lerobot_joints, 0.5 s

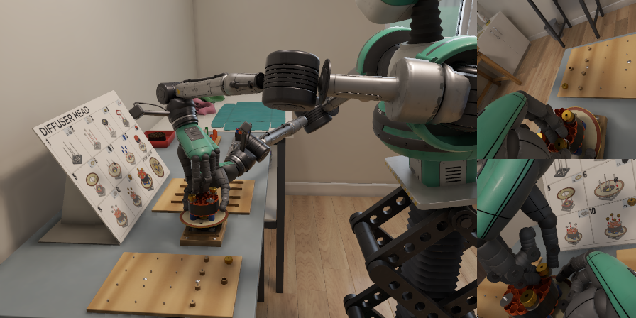R joints 54 34 -70 102 24 -27 103, 526 91 878, 2 86 -50, 100 -2 2, 46, tips 18 5 125, 15 88 126, 6 44 74, -10 40 66, -21 39 59. L joints 105 2 -113 48 105 -115 171, 544 96 928, 0 1 -100, 63 -78 0, 13, tips 15 -32 124, 23 -59 125, 6 -60 125, -10 -40 66, -21 -39 59. Torso joints 234. Base. Camera 375 927 1296, 8 -94 -34, -100 -8 -2
{"right_j1.pos": 53.8, "right_j2.pos": 33.8, "right_j3.pos": -70.3, "right_j4.pos": 102.1, "right_j5.pos": 24.0, "right_j6.pos": -27.0, "right_j7.pos": 102.5, "right_grip.pos": 48, "right_thumb_x.pos": 17.7, "right_thumb_y.pos": 5.1, "right_thumb_z.pos": 124.7, "right_index_x.pos": 15.2, "right_index_y.pos": 88.1, "right_index_z.pos": 125.7, "right_middle_x.pos": 6.2, "right_middle_y.pos": 43.6, "right_middle_z.pos": 74.0, "right_ring_x.pos": -9.5, "right_ring_y.pos": 39.8, "right_ring_z.pos": 66.2, "right_little_x.pos": -21.3, "right_little_y.pos": 39.3, "right_little_z.pos": 59.3, "left_j1.pos": 105.1, "left_j2.pos": 2.1, "left_j3.pos": -112.6, "left_j4.pos": 48.4, "left_j5.pos": 104.8, "left_j6.pos": -115.3, "left_j7.pos": 171.3, "left_grip.pos": 14, "left_thumb_x.pos": 15.1, "left_thumb_y.pos": -31.5, "left_thumb_z.pos": 124.4, "left_index_x.pos": 23.5, "left_index_y.pos": -59.2, "left_index_z.pos": 125.4, "left_middle_x.pos": 6.0, "left_middle_y.pos": -60.0, "left_middle_z.pos": 125.2, "left_ring_x.pos": -9.7, "left_ring_y.pos": -40.2, "left_ring_z.pos": 65.6, "left_little_x.pos": -21.3, "left_little_y.pos": -39.1, "left_little_z.pos": 59.3, "t1.pos": 233.8, "forward.pos": 0.0, "left.pos": 0.0, "turn_left.pos": 0.0}

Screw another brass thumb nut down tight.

{"right_j1.pos": 54.0, "right_j2.pos": 33.7, "right_j3.pos": -70.7, "right_j4.pos": 101.8, "right_j5.pos": 24.5, "right_j6.pos": -27.3, "right_j7.pos": 102.4, "right_grip.pos": 49, "right_thumb_x.pos": 16.7, "right_thumb_y.pos": 4.4, "right_thumb_z.pos": 123.7, "right_index_x.pos": 13.2, "right_index_y.pos": 88.8, "right_index_z.pos": 125.1, "right_middle_x.pos": 6.2, "right_middle_y.pos": 43.6, "right_middle_z.pos": 74.1, "right_ring_x.pos": -9.5, "right_ring_y.pos": 39.8, "right_ring_z.pos": 66.1, "right_little_x.pos": -21.1, "right_little_y.pos": 39.3, "right_little_z.pos": 58.9, "left_j1.pos": 105.0, "left_j2.pos": 2.3, "left_j3.pos": -112.4, "left_j4.pos": 48.5, "left_j5.pos": 104.9, "left_j6.pos": -115.3, "left_j7.pos": 171.4, "left_grip.pos": 0, "left_thumb_x.pos": 16.1, "left_thumb_y.pos": -45.2, "left_thumb_z.pos": 120.4, "left_index_x.pos": 22.5, "left_index_y.pos": -54.2, "left_index_z.pos": 123.2, "left_middle_x.pos": 5.8, "left_middle_y.pos": -55.3, "left_middle_z.pos": 122.8, "left_ring_x.pos": -9.7, "left_ring_y.pos": -40.2, "left_ring_z.pos": 60.9, "left_little_x.pos": -20.9, "left_little_y.pos": -39.1, "left_little_z.pos": 56.2, "t1.pos": 233.5, "forward.pos": 0.1, "left.pos": -0.2, "turn_left.pos": 0.0}
